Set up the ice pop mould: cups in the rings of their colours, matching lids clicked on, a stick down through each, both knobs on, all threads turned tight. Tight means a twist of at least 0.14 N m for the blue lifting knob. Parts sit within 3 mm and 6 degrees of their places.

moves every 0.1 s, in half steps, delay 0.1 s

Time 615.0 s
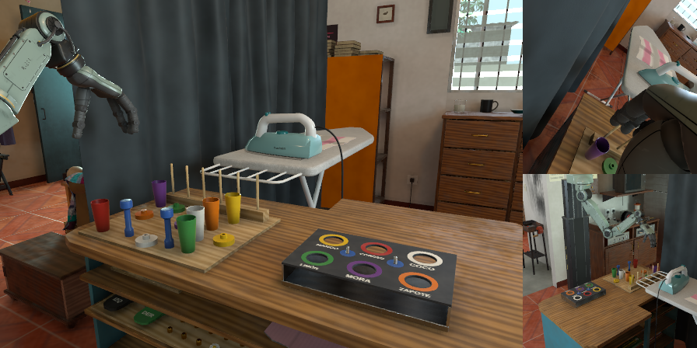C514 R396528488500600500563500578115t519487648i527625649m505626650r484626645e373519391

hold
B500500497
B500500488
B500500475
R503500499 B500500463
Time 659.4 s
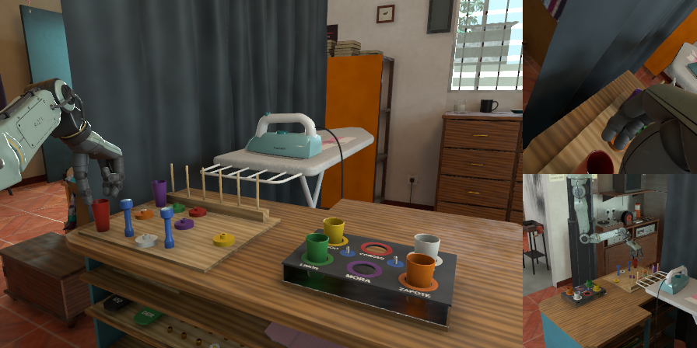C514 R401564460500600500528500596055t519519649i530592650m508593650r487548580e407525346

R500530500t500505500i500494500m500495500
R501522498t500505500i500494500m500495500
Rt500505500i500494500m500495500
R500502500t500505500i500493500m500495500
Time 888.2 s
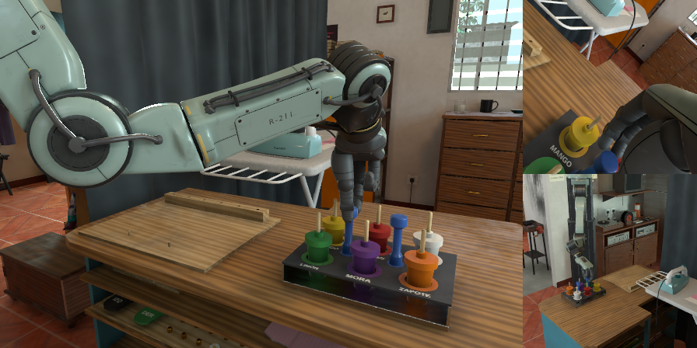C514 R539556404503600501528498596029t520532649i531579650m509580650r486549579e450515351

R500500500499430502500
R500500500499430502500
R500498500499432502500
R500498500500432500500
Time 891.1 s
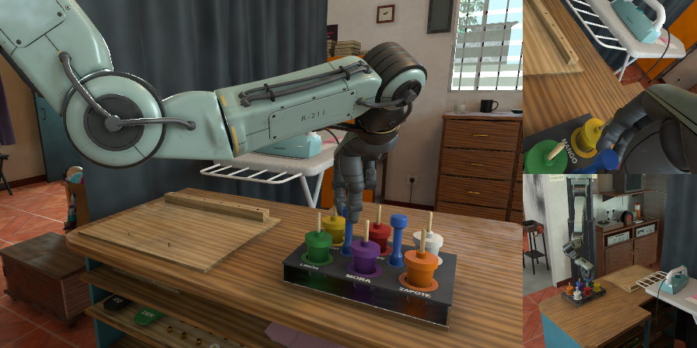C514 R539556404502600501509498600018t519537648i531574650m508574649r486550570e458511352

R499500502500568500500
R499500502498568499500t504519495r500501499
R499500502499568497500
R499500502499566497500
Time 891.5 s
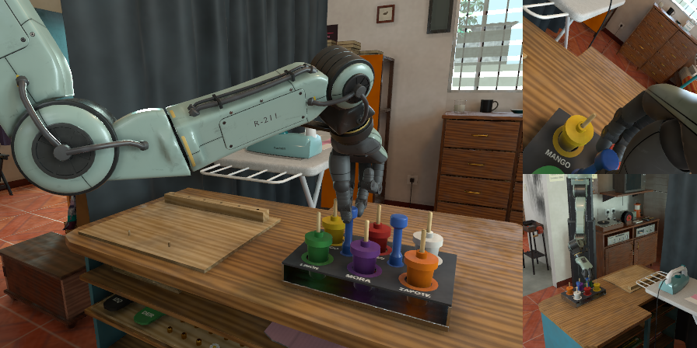C514 R539556404502600500558499582018t518536648i531573650m508574649r486551568e445518351

R500500500500564500500
R500500500500562500500
R499500502498562499500
R499500502498562499500
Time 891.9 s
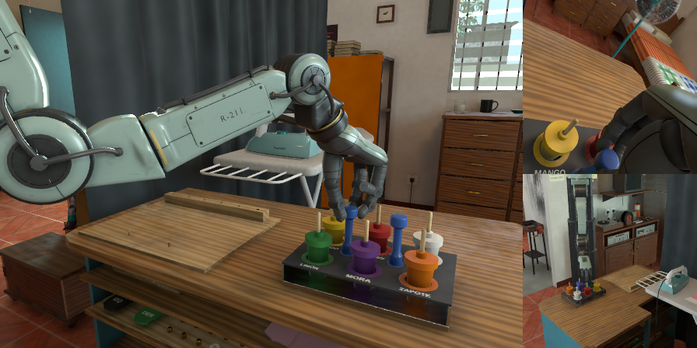C514 R539556404502600500590499544018t519537648i532574650m508574649r486551568e437520352

R499500502498564499500
R499500502498566499500
R500500500498568499500
R502500501497568501500
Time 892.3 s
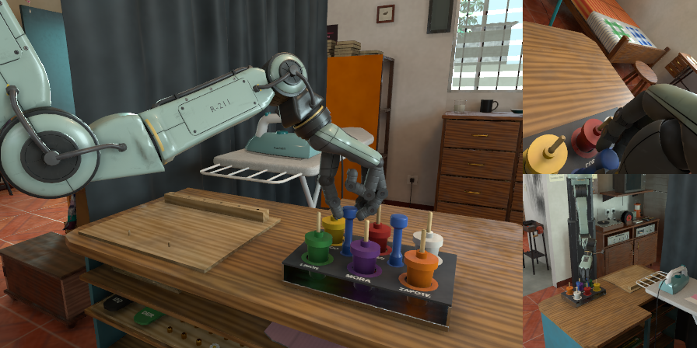C514 R539556404502600499600498497018t519537648i532574650m508574649r486551568e436519357

R502500501499568502500t505519494
R500500500499568502500
R500500500497570501500
R502498501497562501500
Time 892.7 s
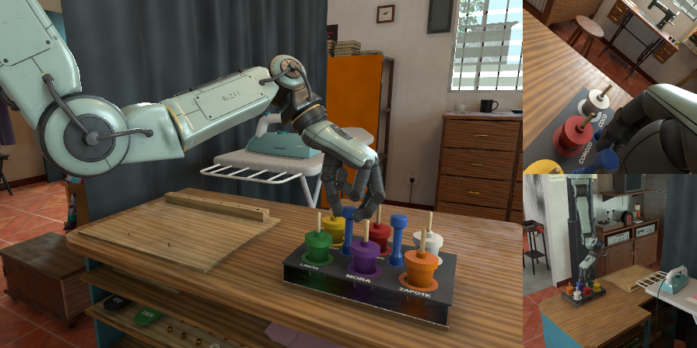C514 R539556404500600499585499448018t520537648i532574650m508574649r486551568e443515366

R500498500497548501500
R500498500499532502500
R500498500499514502500
hold
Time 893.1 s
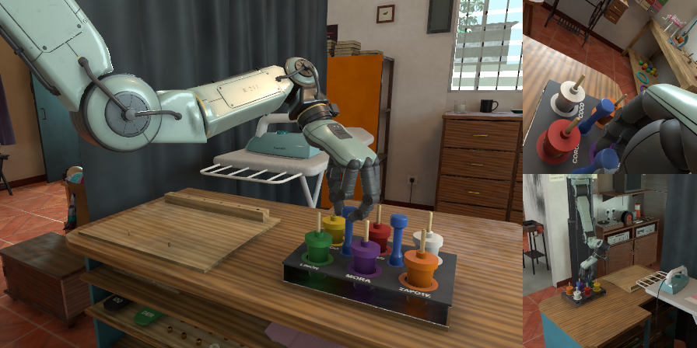C514 R539556404500600498560498420018t520537648i532574650m508574649r486551568e451509374

R500498500500500500500
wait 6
R500494500t502511497i498493498m500496499
R500494500500498500500t500501500i500499500m500499500
R500494500500486500500t500499500i500501500m500501500
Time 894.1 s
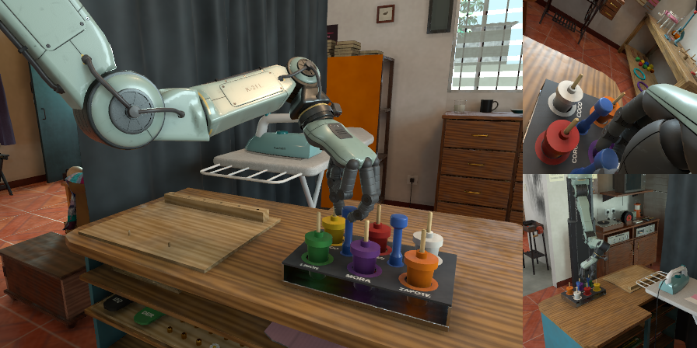C514 R539556404499600498559499419019t520537648i532574650m508574649r486551568e451509374

R500494500500470500500
R500496500500452500500t500500499i500501499m500501499
R498500499500438500500t500499500i500501500
R499502497500432500500t500497500i500503500m500503500
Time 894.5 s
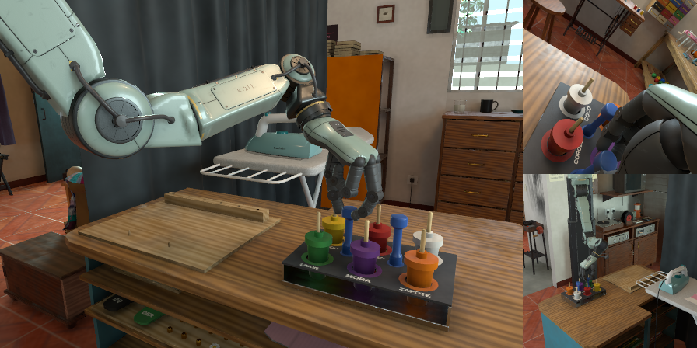C514 R539555404500600497575499434022t520534649i532576650m508576649r486551568e447512370

R499500497501432498500m500504500
R500500500503432499500t500499500m500503500
R500502500502432501500i500502500m500501500r500498504
R498502499500434500500r500497507
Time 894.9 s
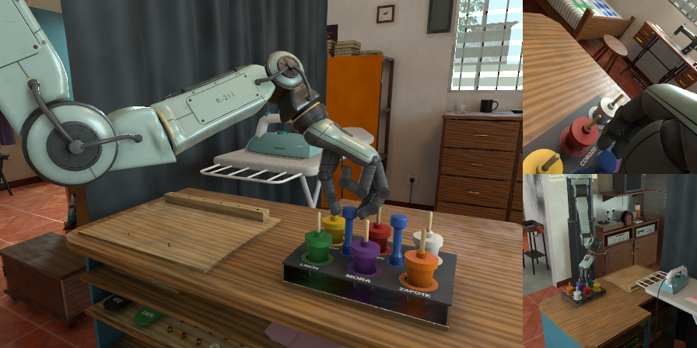C514 R539555404501600498598498480028t520532649i532578650m508579649r486551568e439518360

R498502499500434500500i499501500m500500501r500497508
R501502498502436501500r500499507
R501500498502438501500r500500505
R498502499502438501500
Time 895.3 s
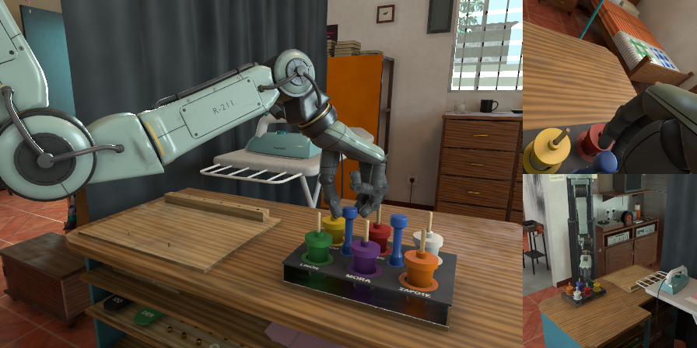C514 R539555404502600498595499530028t520532649i531580650m508580650r486548576e437520354

R500502500502438501500
R500500500502436501500r500500501
R500500500500434500500
R501502498499432502500
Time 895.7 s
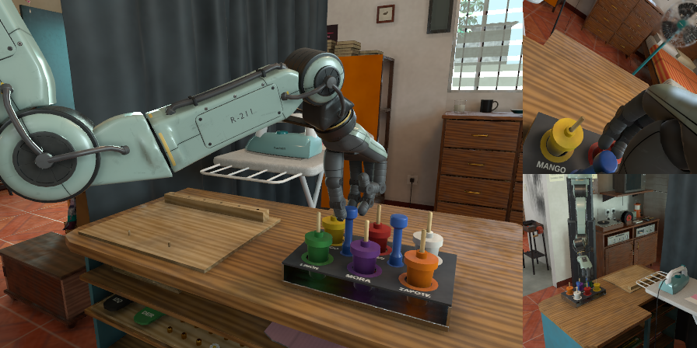C514 R539555404503600500570498571028t520532649i531580650m508580650r486548579e441519351

R501500498499432502500
R500500500501432503500
R500500500501432503500
R500500500499432502500
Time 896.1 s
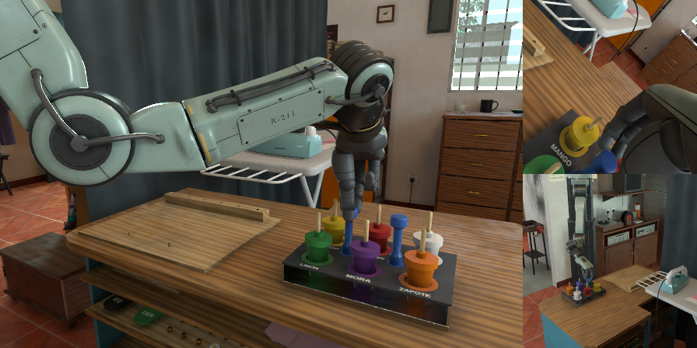C514 R539555404503600501526498597028t520532649i531580650m508580650r486548580e453514351

R500500500499430502500
R500500500499430502500
R503498499499432502500
R500498500499434502500
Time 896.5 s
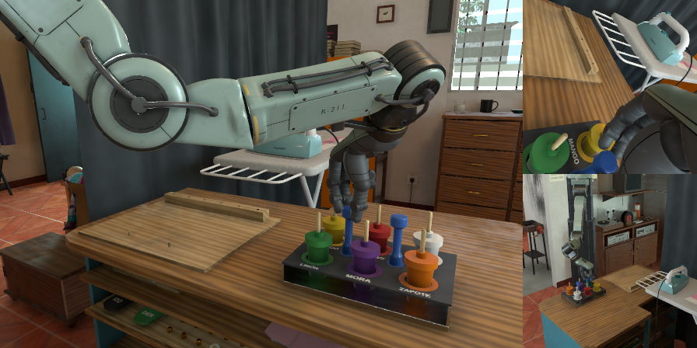C514 R539555404502600502473498596028t520532649i531580650m508580650r486548580e468504354

R500498500500434500500
R500500500498440499500
R499498502498454499500
R499498502500470500500
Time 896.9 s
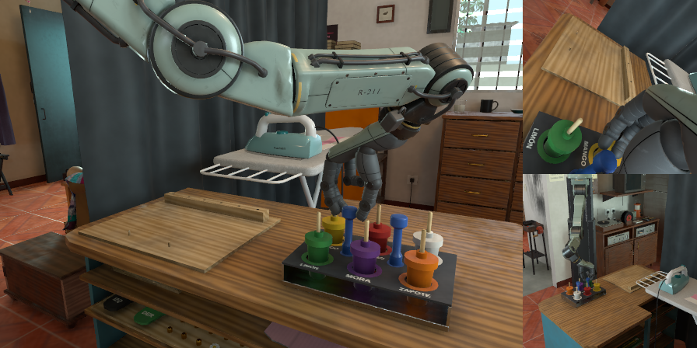C514 R539555404501600503431498572028t520532649i531580650m508580650r486548580e482491360

R500498500499486502500
hold
hold
hold
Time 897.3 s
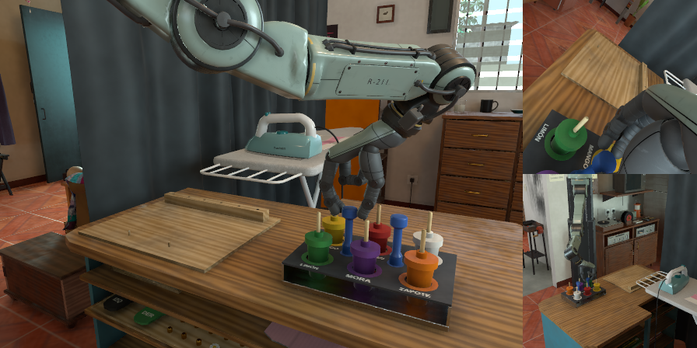C514 R539555404499600503421498562028t520532649i531580650m508580650r486548580e486485363

hold
R500502500
hold
hold
hold
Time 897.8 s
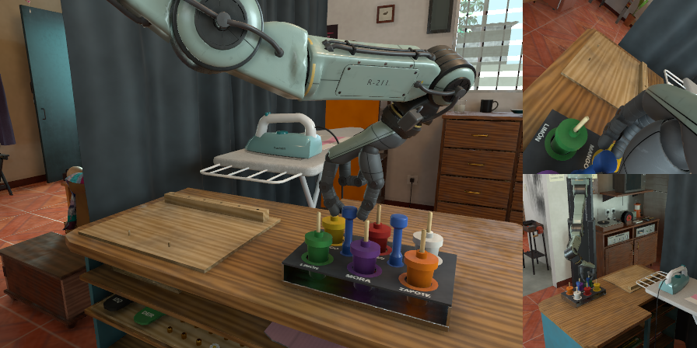C514 R539555404500600502421498562028t520532649i531580650m508580650r486548580e486485363

R500502500t500503500i500496500m500497500
R500504500t500505500i500495500m500495500
Ri500495500m500495500
Rt500499500i500494500m500495500
Rt500501500i500499500m500499500
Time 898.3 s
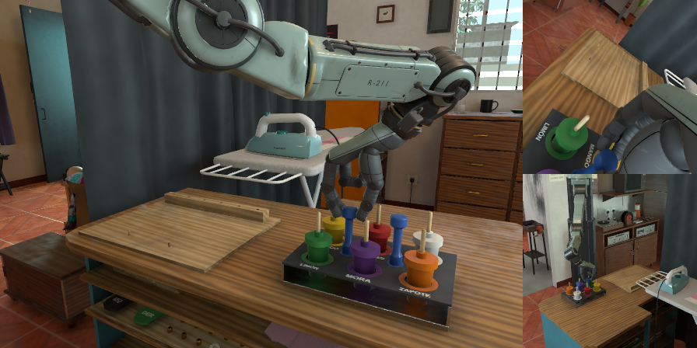C514 R539556404500600502421498562022t520535649i531576650m508576650r486548580e486485363

R499500502500502500500t500508498i499496498m500497498r500500499
R500500500500514500500t501517495i499494497m500495497r500500496
R500500500500530500500t502521494i499491497m499492497
R500500500501546498500r500500496
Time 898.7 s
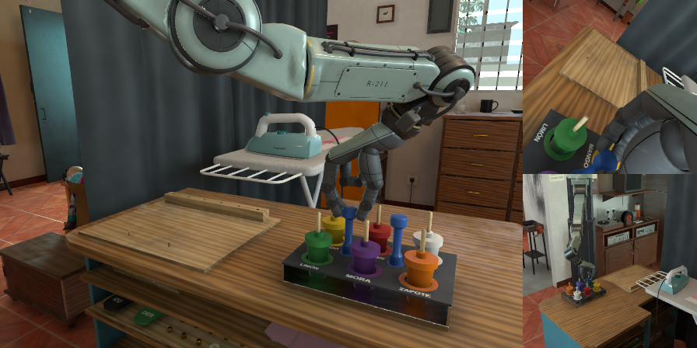C514 R539556404500600502424498565020t519535649i531575650m508574649r486548578e485486362

R500500500501560498500r500500497
R498500499500566500500i498491497m500493497r500500497
R497500501500568500500r500501497
R499500502500568500500r500501497
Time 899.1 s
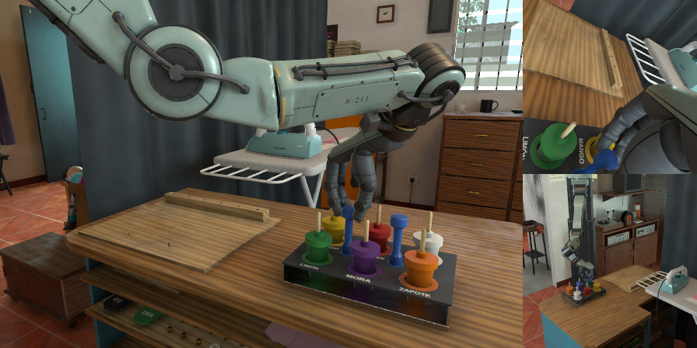C514 R539556404501600502458499591018t519537648i531574650m507574650r486548574e473500356

R500500500501568498500
R497500501501568498500r500501497
R499500502500568500500
R499500502500568500500
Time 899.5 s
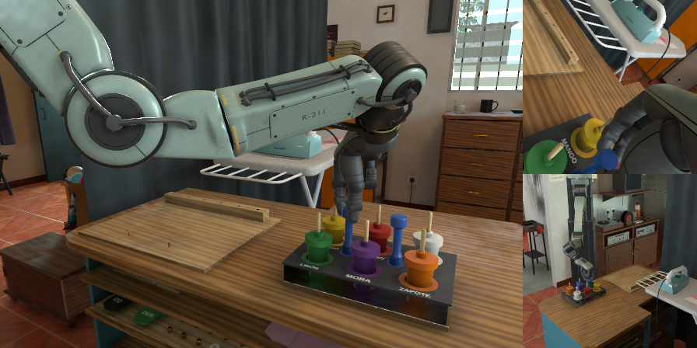C514 R539556404502600501509499600019t519536648i531574650m508574649r486550570e458511352

R499500502501568498500r500501498
R499500502501568498500
R499500502498568499500
R499500502498566499500
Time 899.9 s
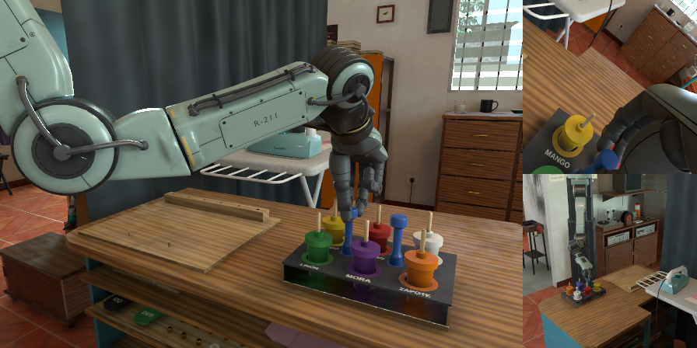C514 R539556404502600501557498582018t519536648i531574650m508574649r486551568e445518351

R499500502499564497500
R499500502499564497500
R501500503498562499500
R501500503498562499500
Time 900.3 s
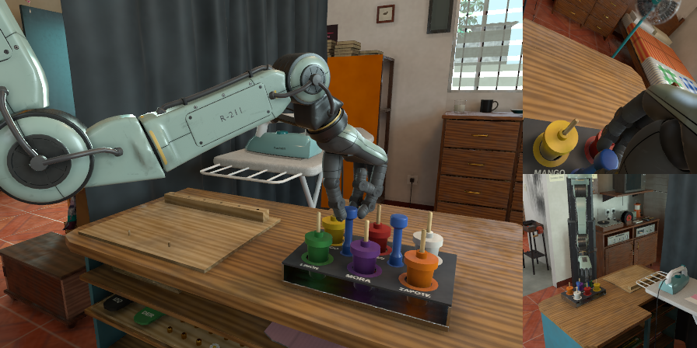C514 R539556404502600499590498544019t519537648i531574650m508574649r486551567e437520352

R501500503498564499500
R501500503498566499500
R501500503498568499500
R501500503497568501500
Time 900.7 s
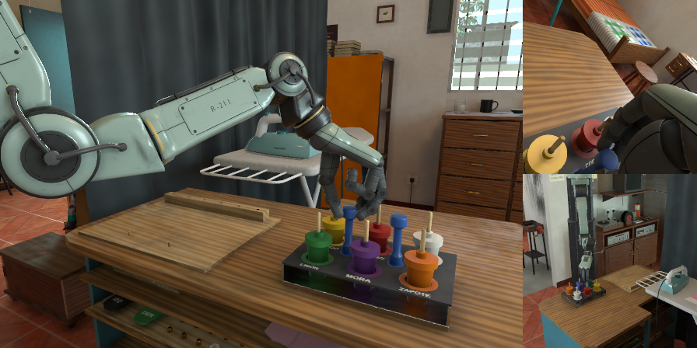C514 R539556404502600499600498497018t519537648i531574650m508574649r486551567e437519357

R501500503497568501500
R501500503497568501500t504519494r500501500
R502500501497570501500
R502500501497562501500
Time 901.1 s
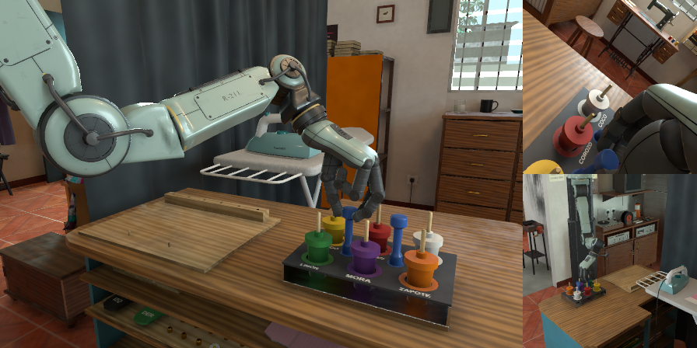C514 R539556404501600498585499448018t519537648i531574650m508574649r486551567e443515366

R502498501497548501500
R502498501497532501500
hold
hold
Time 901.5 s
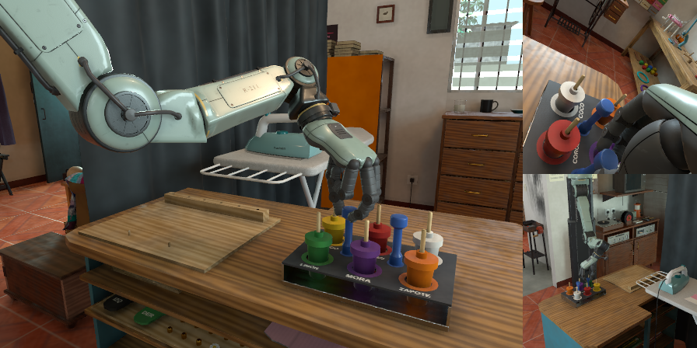C514 R539556404500600498560498420018t519537648i531574650m508574649r486552567e451509374

R500498500499500502500t503515496i498492498m500494498
R502496501500498500500t501506499i499497499m500498499
R502496501500486500500t500499500i500500499m500501500
R500498500500470500500i500501500
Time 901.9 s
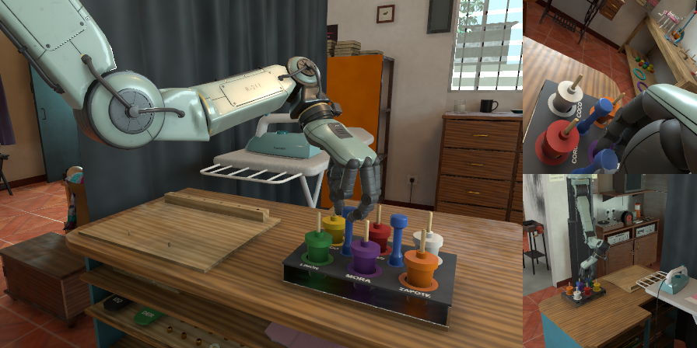C514 R539556404500600498559498420019t519536649i531575650m508574650r486552567e451509374

R500498500500452500500m500501500
R500500500500438500500t500500499i500501500
R500500500500432500500t499498500i500503500m500503500
R499500497500432500500
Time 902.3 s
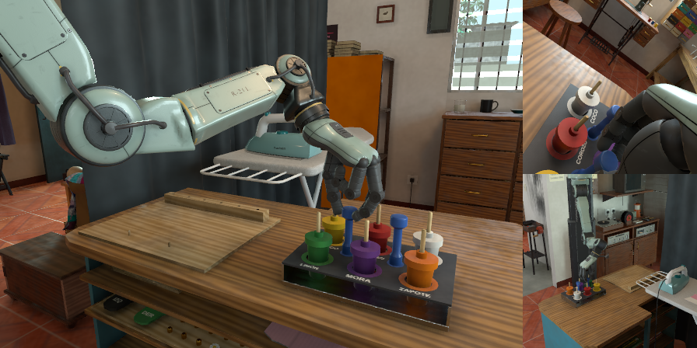C514 R539556404500600498583499444023t520534649i531576650m508576650r486552567e445514367

R499500497500432500500t499498500
R498502499500432500500t500499500r500500501
R500502500502432501500m500501500r500498505
R500502500503434499500r500499506
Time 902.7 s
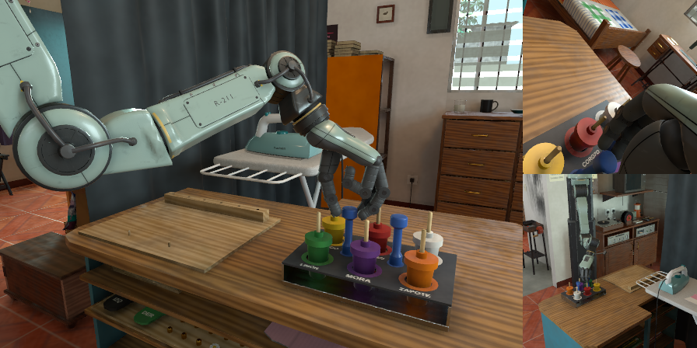C514 R539556404501600497600499493028t519532649i531579650m508578650r486552567e438519358

R499502497503436499500t500501500r500499506
R501500498502438501500r500499506
R500502500499438502500i500501500r500498505
R500502500500438500500r500498504
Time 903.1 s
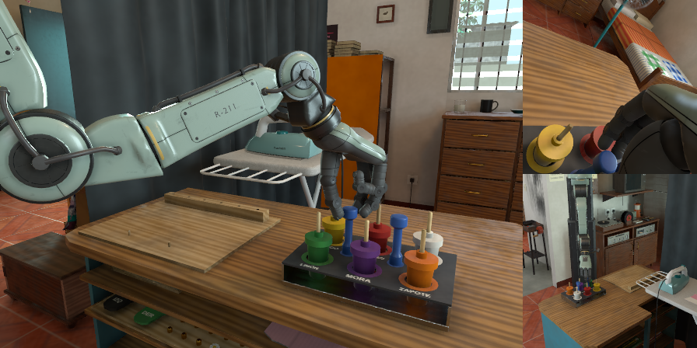C514 R539555404503600499591498541028t519533649i531579650m508579650r486550575e437520353

R500502500502436501500
R500500500501434503500
R501500498501432503500
R501500498501432503500
